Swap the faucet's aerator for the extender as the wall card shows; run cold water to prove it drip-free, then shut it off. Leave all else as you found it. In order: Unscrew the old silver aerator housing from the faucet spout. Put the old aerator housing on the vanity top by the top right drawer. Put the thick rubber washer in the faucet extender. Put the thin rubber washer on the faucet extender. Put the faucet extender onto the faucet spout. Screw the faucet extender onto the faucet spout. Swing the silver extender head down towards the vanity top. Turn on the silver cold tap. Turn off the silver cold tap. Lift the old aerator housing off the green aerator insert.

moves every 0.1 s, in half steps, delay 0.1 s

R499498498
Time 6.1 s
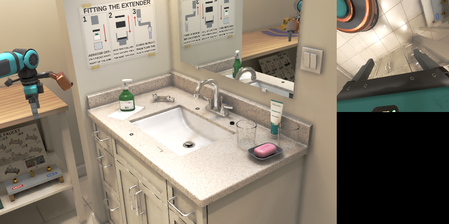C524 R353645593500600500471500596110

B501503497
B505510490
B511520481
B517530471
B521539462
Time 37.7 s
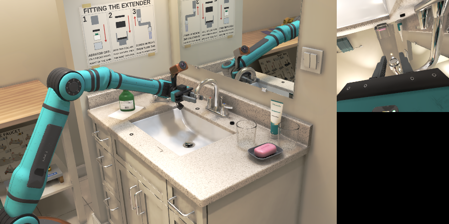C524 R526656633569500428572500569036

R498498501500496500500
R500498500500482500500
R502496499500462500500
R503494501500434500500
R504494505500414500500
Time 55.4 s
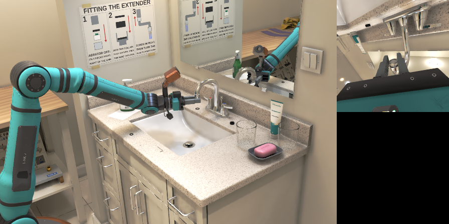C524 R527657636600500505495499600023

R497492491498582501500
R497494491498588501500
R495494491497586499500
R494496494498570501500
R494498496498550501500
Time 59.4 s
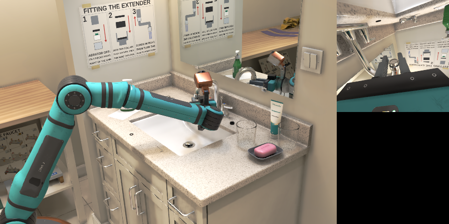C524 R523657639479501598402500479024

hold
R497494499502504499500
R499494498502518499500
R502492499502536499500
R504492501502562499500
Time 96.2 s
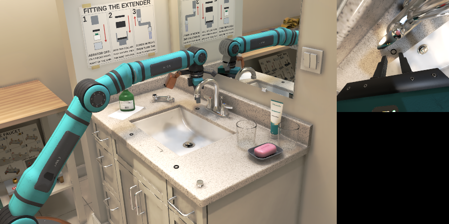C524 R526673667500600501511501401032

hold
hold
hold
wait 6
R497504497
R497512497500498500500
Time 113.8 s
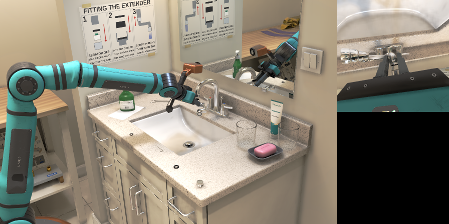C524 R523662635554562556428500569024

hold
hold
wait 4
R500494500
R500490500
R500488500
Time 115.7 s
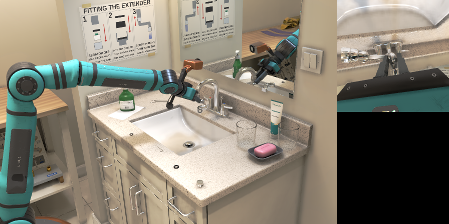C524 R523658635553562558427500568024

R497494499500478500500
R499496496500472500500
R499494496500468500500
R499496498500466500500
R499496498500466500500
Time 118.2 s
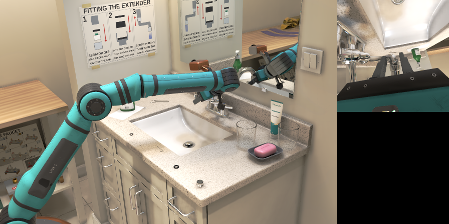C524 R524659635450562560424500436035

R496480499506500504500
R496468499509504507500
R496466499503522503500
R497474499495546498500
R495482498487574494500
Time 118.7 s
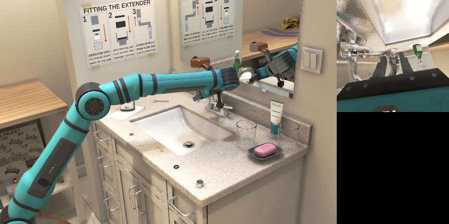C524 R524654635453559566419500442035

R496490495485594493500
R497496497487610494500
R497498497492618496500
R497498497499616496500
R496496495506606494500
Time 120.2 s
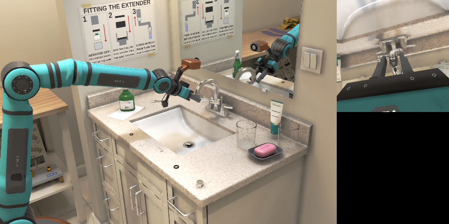C524 R523657635568557545445500583035

hold
hold
hold
R499498498500500500465
hold
hold
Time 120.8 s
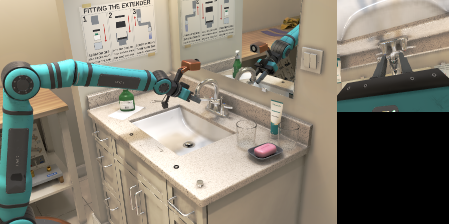C524 R523658635568557545445500583025

R497496499
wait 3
R497496499500496500500
R497496499500488500500
R497496499500478500500
R499498498500470500500
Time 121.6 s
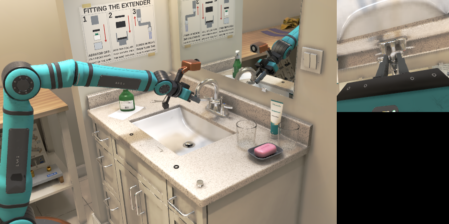C524 R523658635566557549440500580023

R499498498500460500500
R499498498500448500500
R500496500500432500500
R500496500500418500500
R500496500499410498500
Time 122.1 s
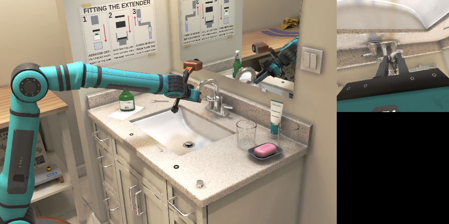C524 R523658635539557572412500548023

R500496500501408497500
R499496503500408500500
R499496503500406500500
R499496503500406500500
R499496503500414500500
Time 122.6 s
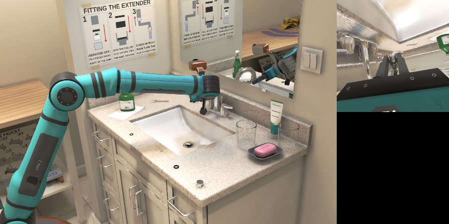C524 R524658635478557579404500473024

R498496501500434500500
R498496501500456500500
R496496501500478500500
hold
hold
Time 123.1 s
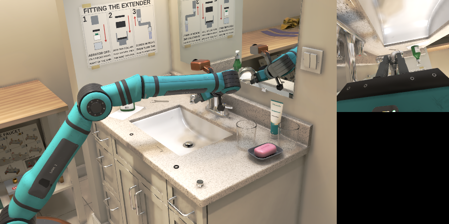C524 R524658635448558563423500436023

R497498499500500500512
hold
R497496499
hold
hold
R497488499
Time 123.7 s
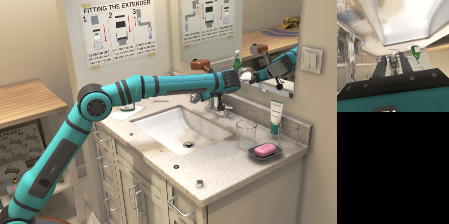C524 R524658635447557563423500436035

R497476499
R497472499497516499500
R497476497494538494500
R495482498487568492500
R494488496482590492500
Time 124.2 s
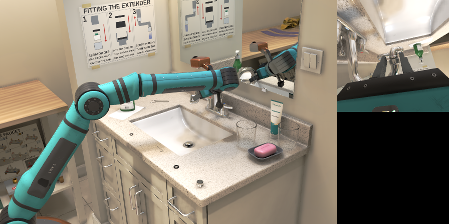C524 R524654636454559566417500444035

R496492495481606494500
R496496495482616496500
R496496495485618499500
R497496497491608499500
R497496497497596497500
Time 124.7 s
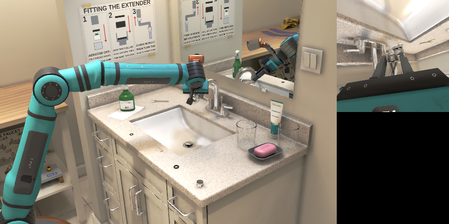C524 R523653635515571569403498523035

R497498499500582494500
R496496499502570493500
R496496499504562492500
R497498499504556492500
R497496499504552492500
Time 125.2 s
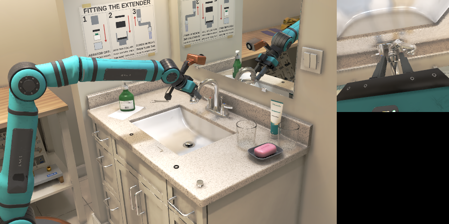C524 R523653635555570546437499577035

R497498499504550492500
R498498501503548490500
R498498501502548489500
R498498501502550489500
R498498501502552487500
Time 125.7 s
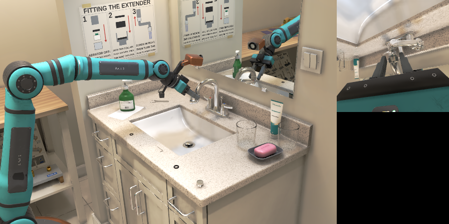C524 R523653635573565521472499596035

R500496500500552487500
R500496500500548487500
R497504499499534492500
R497518499
R497522497
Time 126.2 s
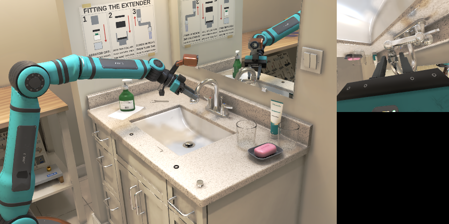C524 R523654636581558493510499600035

R499518496
hold
R497502499
R497498499
hold
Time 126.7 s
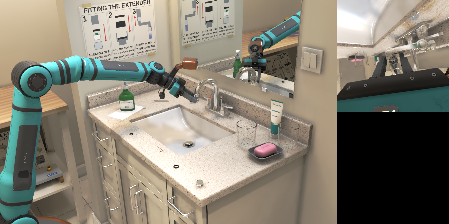C524 R523658636581558491512500599035

hold
R497496499500502500465
hold
hold
hold
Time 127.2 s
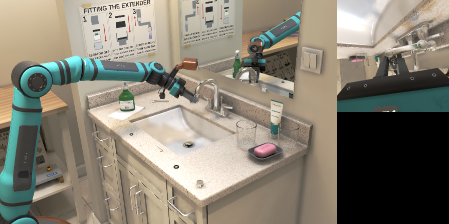C524 R523658636581558490513500599023

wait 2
R497496499500494500500
R497496499499482498500
R499496498499466498500
R499498498500452500500
R499498498500444500500
R499498498502448499500
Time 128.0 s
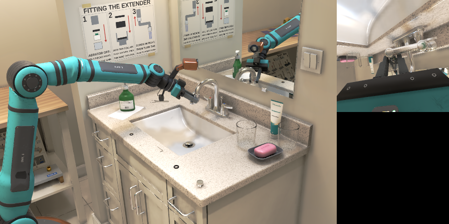C524 R523658636581558506493500600023

R499498498502458499500
R499498498502466499500
R499498498502472499500
R499498498499474498500
R499496498500476500500
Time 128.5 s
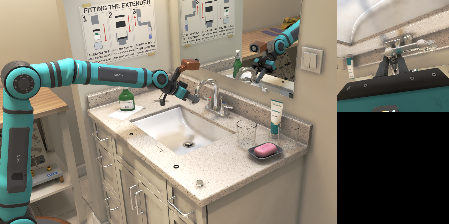C524 R523658635574558534459500591023

R499496498500476500500
R499498498500474500500
R499498498500472500500
R499498498500466500500
R500498500500460500500
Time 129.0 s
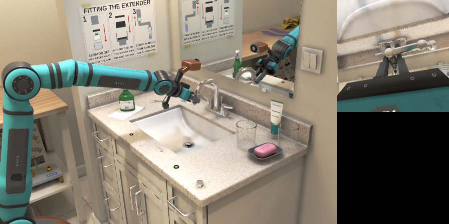C524 R523658635565557549440500580023

R500498500500448500500
R500498500500432500500
R500496500500418500500
R500496500499410498500
R500496500499408498500
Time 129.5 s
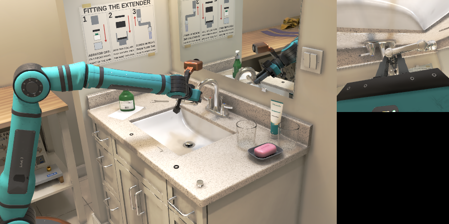C524 R524658635534557574409500542023

R499496503500406500500
R499496503500406500500
R499496503500406500500
R499498503502412499500
R498498501500432500500
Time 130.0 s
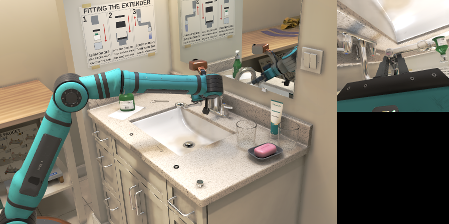C524 R524658635473558577406500466024

R498498501500454500500
R498498501500478500500
hold
hold
R497498499500498500512
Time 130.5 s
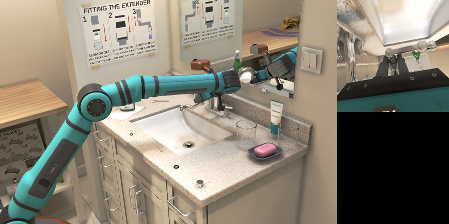C524 R524658635448557563423500436023

hold
hold
hold
hold
R497486499
R497474499500502500500
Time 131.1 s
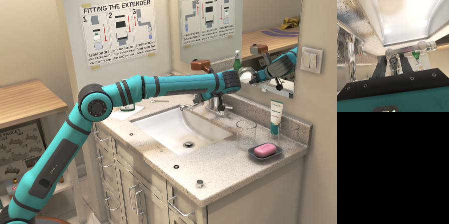C524 R524658635447557562424500435035

R497470499497518499500
R497476497494540494500
R495482498487566492500
R495488498482588492500
R496494495481604494500
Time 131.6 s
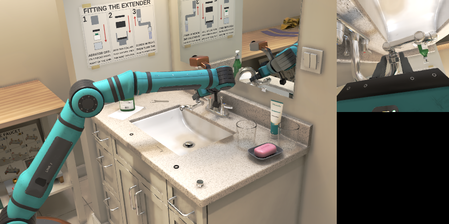C524 R524654635463561570411499453035

R496496495480612497500
R496496495480614499500
R497496497485604499500
R497494497489592500500
R497496497494582500500
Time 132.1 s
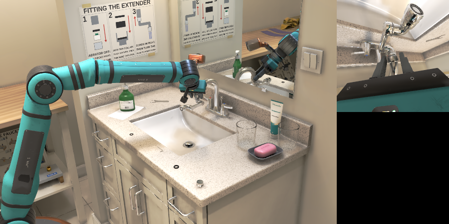C524 R523653635524573564407498537035

R496496499496576499500
R496496499496570499500
R496494499497564499500
R497498499499562498500
R498498501499560498500
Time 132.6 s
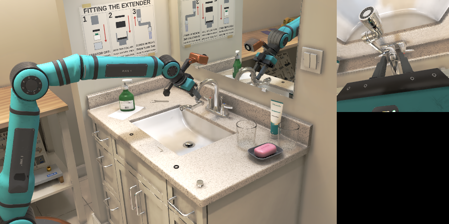C524 R523653635554576537444499583035

R498496501501562496500
R498496501500566494500
R498498501499574492500
R499500503497580491500
R501498502495592487500
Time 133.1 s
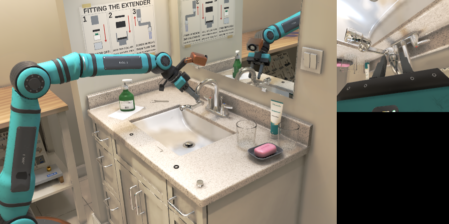C524 R523653635567574505493499600035

R500498500495602485500
R502498499489610483500
R502498499485612482500
R500500500482600485500
R497500499483584489500
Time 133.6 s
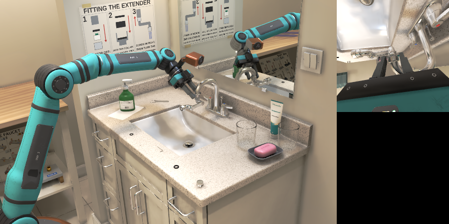C524 R524653636556565449568499574035

R495506498487554494500
R495516498492528496500
R495520498
R497518497498502501500
R499512498
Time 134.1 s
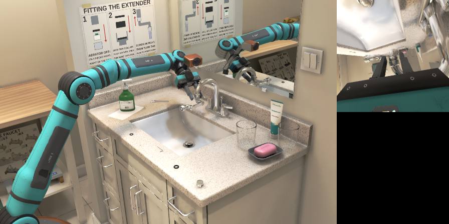C524 R523656636534558426591499541035

hold
hold
hold
R497496499500500500465
hold
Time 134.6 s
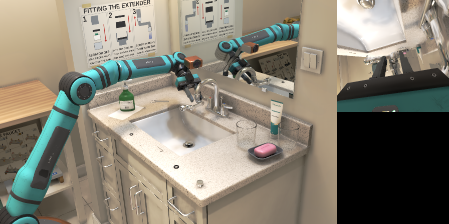C524 R524658636534558426591500541035

hold
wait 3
R497496499500496500500
R497496499500484500500
R497496499500468500500
R499496498500444500500
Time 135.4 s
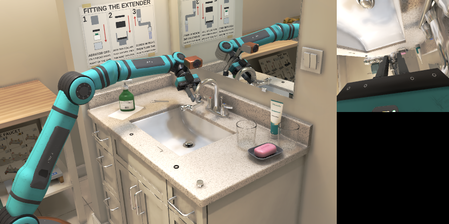C524 R523658636536558427590500544023

R499496498500424500500
R499496498501412497500
R499496498501410497500
R499496498501410497500
R499496498500410500500
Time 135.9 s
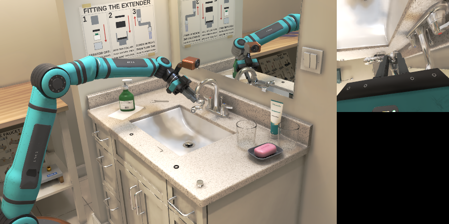C524 R523658636571558460549500587024

R499496498500412500500
R497496499499420498500
R497496497501436497500
R497496497501450497500
R497496497501460497500
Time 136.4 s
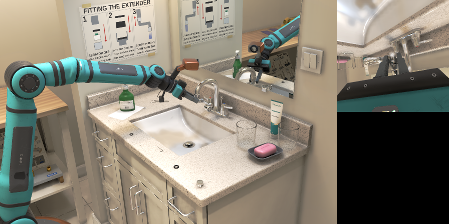C524 R524658636580558515482500598023

R497496499501466497500
R497496499500472500500
R497496499500476500500
R497496499500476500500
R497496499500476500500
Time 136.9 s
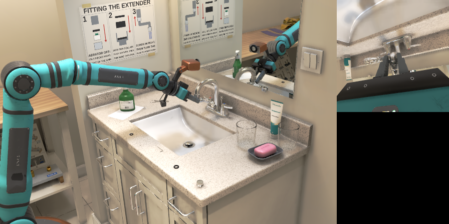C524 R524658636573557537456500590023

R497496497500476500500
R497496497500474500500
R497496497500470500500
R497496497500464500500
R497496499500454500500
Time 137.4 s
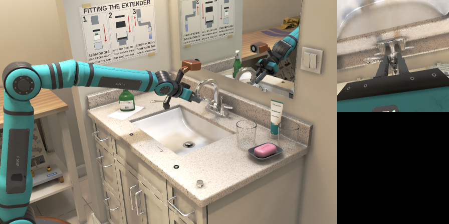C524 R524658636564557552437500578023

R497496499500444500500
R497496499500430500500
R497496499500418500500
R497496499500410500500
R499496498499410498500
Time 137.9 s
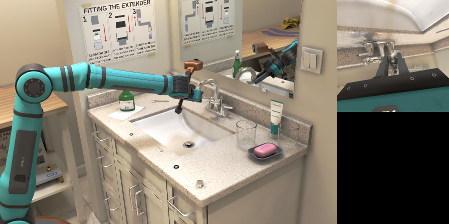C524 R524658635531557576407500537024

R500496500499410498500
R498496501500410500500
R498496501500412500500
R498496501500418500500
R498496501500436500500
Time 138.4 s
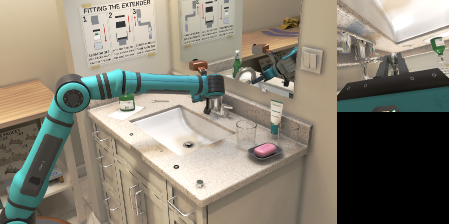C524 R524658635470557577407501464023

R498496501498458501500
R497496499498480501500
hold
hold
R497496499498500501512
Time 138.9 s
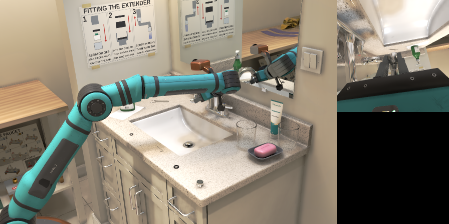C524 R524658635447557563424501435023

hold
hold
hold
hold
R497488497
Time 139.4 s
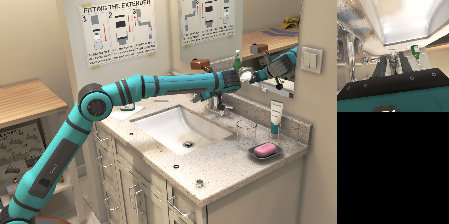C524 R524658635447557563424500435035

R497476497
R497472497497516499500
R497476499494536496500
R497482497488564491500
R497488497481586490500
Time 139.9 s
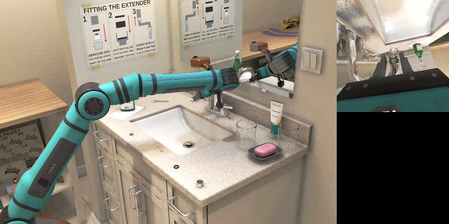C524 R524654635454559566418499443035

R496492495478602493500
R496496495477612496500
R496498495480612499500
R497496497485606499500
R497494497489594500500
